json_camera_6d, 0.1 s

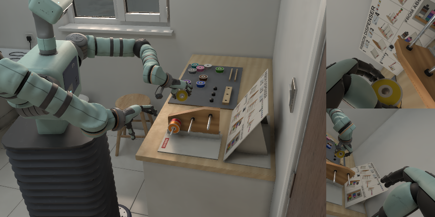R -63 51 976, 40 56 73, 60 -76 24, 81, tips 13 -10 103, 18 89 104, 3 90 105. L 86 -59 1393, 18 53 83, -96 26 4, 49, tips 13 -7 105, 18 -69 105, 4 -69 105. Base. Camera 875, -5 -86 -51
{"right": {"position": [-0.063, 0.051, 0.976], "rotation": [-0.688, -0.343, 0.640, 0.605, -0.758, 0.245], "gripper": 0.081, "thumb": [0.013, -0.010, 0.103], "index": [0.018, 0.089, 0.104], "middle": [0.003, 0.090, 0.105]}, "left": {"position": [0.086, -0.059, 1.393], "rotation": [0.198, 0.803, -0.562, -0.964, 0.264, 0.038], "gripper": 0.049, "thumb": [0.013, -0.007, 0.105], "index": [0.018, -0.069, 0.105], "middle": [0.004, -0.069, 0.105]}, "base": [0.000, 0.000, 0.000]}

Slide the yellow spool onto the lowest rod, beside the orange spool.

{"right": {"position": [-0.064, 0.051, 0.976], "rotation": [-0.688, -0.342, 0.640, 0.604, -0.758, 0.245], "gripper": 0.081, "thumb": [0.013, -0.010, 0.103], "index": [0.018, 0.089, 0.104], "middle": [0.003, 0.090, 0.105]}, "left": {"position": [0.067, -0.019, 1.371], "rotation": [0.100, 0.877, -0.470, -0.980, 0.167, 0.103], "gripper": 0.035, "thumb": [0.013, -0.022, 0.103], "index": [0.018, -0.060, 0.104], "middle": [0.004, -0.065, 0.104]}, "base": [0.000, 0.000, 0.000]}
